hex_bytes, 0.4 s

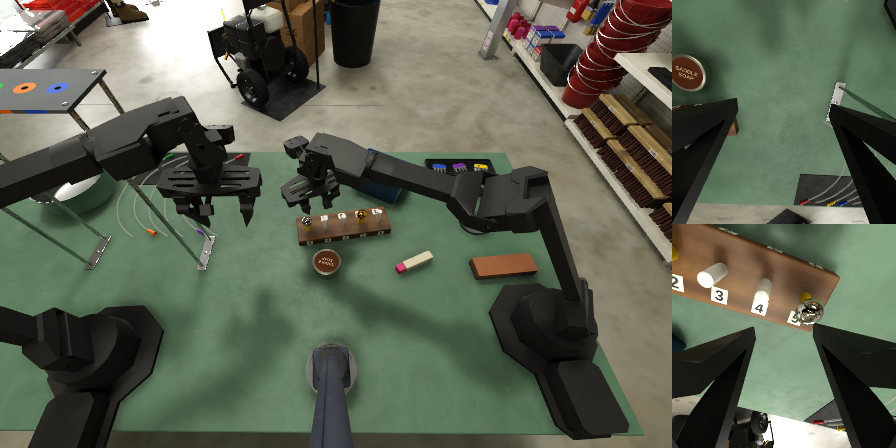R -49 541 433, -9 98 15, -85 0 -52, 42. L -199 421 304, -4 100 -5, -100 -4 -5, 66. Camera 1418, 0 82 57, 100 0 0

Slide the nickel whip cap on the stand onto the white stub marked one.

7BF92592681B7C779E5E9800800800800800800000
